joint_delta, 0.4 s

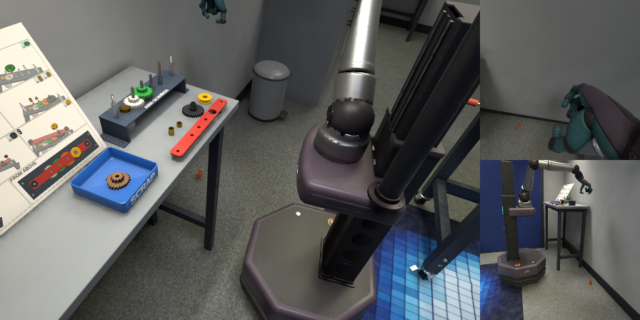R joints 79 41 69 76 -49 51 18, 566 -351 944, 0 0 -100, 88 -47 0, 23, tips 16 21 106, 17 73 108, 7 43 74, -10 40 66, -21 39 60. Torso joints 492. Base. Camera 229 742 1357, 11 -72 -68, -96 -25 10

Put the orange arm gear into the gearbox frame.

R452573390500416411583501t500500500i500500500m500500500r500500500l500500500 B500500500
